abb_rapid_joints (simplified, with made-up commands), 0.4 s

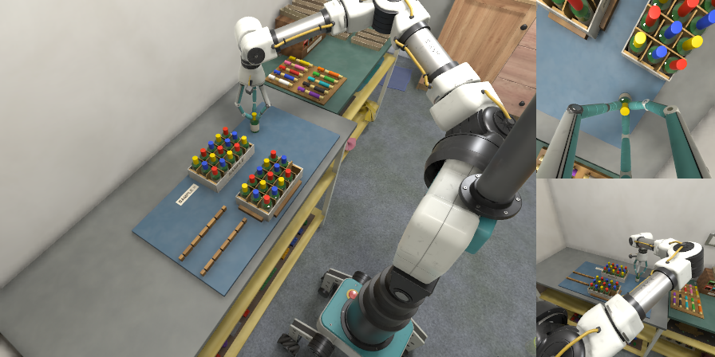R joints 117 31 -119 89 109 -74 45, 673 -180 905, 0 0 -100, 100 9 0, 13, tips 0 -14 199, 11 6 199, -10 6 199. Torso joints 287. Base. Camera 106 448 1666, 38 -47 -80, -78 -62 0
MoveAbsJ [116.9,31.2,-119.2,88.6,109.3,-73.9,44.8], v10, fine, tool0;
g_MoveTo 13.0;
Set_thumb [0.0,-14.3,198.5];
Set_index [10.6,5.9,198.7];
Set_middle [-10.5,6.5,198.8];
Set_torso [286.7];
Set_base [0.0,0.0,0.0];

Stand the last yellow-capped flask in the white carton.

MoveAbsJ [121.7,31.0,-117.1,87.1,113.2,-79.5,43.4], v150, fine, tool0;
g_MoveTo 0.0;
Set_thumb [0.0,-5.3,195.5];
Set_index [-2.4,-1.0,193.7];
Set_middle [2.5,-1.5,193.8];
Set_base [0.0,-0.2,0.0];
